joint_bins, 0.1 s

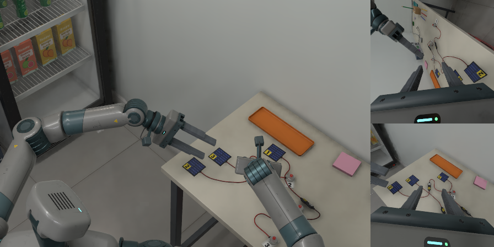R joints 47 121 -36 134 87 -51 -137, 441 -549 154, 69 -12 -72, -17 -98 0, 64. L joints 90 -6 -77 82 -72 41 -104, 494 -392 155, -19 -88 -43, -4 45 -89, 64. Torso joints 524. Camera -532 -294 1451, 66 -2 -75, 1 -100 3

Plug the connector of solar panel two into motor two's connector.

done
